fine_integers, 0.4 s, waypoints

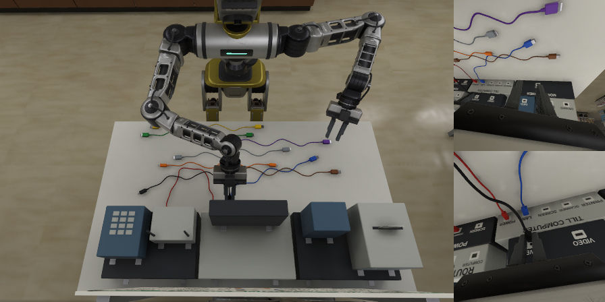R 590 -20 937, 57 0 -82, 1 100 0, 12. L 359 368 978, 56 -20 -80, 35 94 0, 28. Base. Camera 861 -16 1864, -44 -2 -90, -2 100 -1
59044,-1985,93727,64,25290,-42,1198,35864,36775,97838,4448,24715,-1423,2792,0,0,0

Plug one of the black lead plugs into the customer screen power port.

60010,-2211,93798,63,25291,-35,0,35878,36783,97807,4448,24717,-1422,2792,15,0,3
